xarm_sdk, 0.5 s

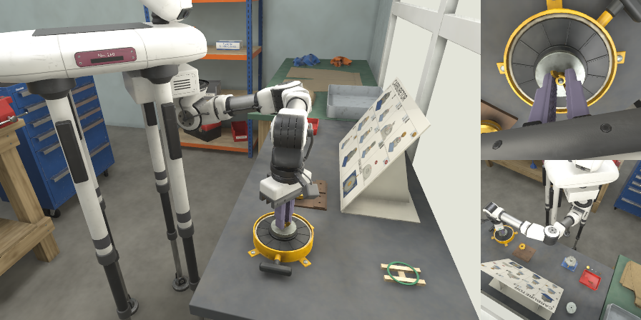R 250 -564 59, -1 0 -100, -98 -18 1, 12. Base. Camera -81 -1014 526, 39 78 -48, 89 -46 -3
arm.set_servo_cartesian([249.7, -564.2, 59.5, 179.4, 0.1, -79.5])
arm.set_gripper_position(94)
base.move(0.0, 0.0, 0.0)

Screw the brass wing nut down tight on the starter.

arm.set_servo_cartesian([249.5, -564.1, 59.7, 179.8, -0.7, -125.6])
arm.set_gripper_position(0)
base.move(-0.1, 0.0, 0.0)
